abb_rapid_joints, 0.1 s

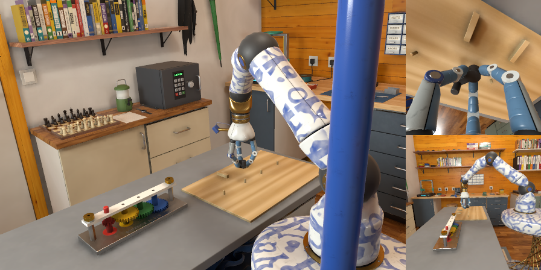R joints -11 44 -30 87 25 56 53, 564 -85 69, 0 1 -100, 18 -98 -1, 20, tips 0 -18 147, 16 10 147, -15 9 146. Torso joints 506. Base. Camera -392 524 573, 85 -41 -33, -46 -89 -7
MoveAbsJ [-10.5,44.3,-30.1,86.8,25.1,56.4,52.7], vmax, fine, tool0;
g_MoveTo 20.1;
Set_thumb [0.0,-18.3,146.6];
Set_index [15.8,10.0,146.7];
Set_middle [-14.9,8.6,145.8];
Set_torso [505.9];
Set_base [0.0,0.0,0.0];

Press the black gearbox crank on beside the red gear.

MoveAbsJ [-15.4,40.5,-31.2,87.9,23.3,59.1,57.3], vmax, fine, tool0;
g_MoveTo 5.0;
Set_thumb [0.0,-3.3,139.6];
Set_index [-1.8,-1.9,136.3];
Set_middle [1.2,-0.9,136.9];
Set_base [0.2,0.1,0.0];
